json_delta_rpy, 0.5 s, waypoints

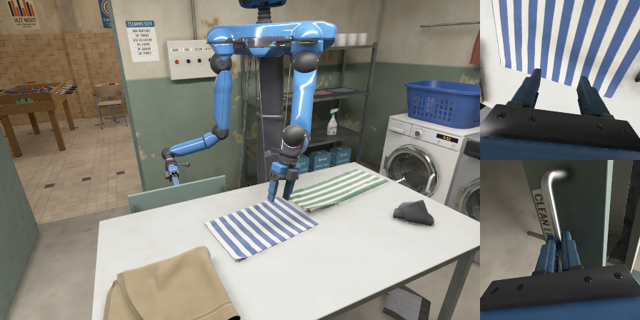R 370 -375 760, 53 53 -66, 47 47 75, 12. L 612 233 967, 21 -16 -97, -77 58 -26, 60. Base. Camera 1454 434 1476, -85 -35 -39, -37 93 -3

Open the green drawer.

{"right": {"position": {"x": -58.0, "y": -53.2, "z": -1.2}, "rotation": {"roll": -0.4, "pitch": 0.3, "yaw": -0.2}, "grip": 0.00}, "left": {"position": {"x": 0.1, "y": -0.6, "z": 0.1}, "rotation": {"roll": 0.1, "pitch": 0.0, "yaw": 0.0}}, "base": {"forward": 0.1, "left": -0.1, "turn_left": 0.0}}
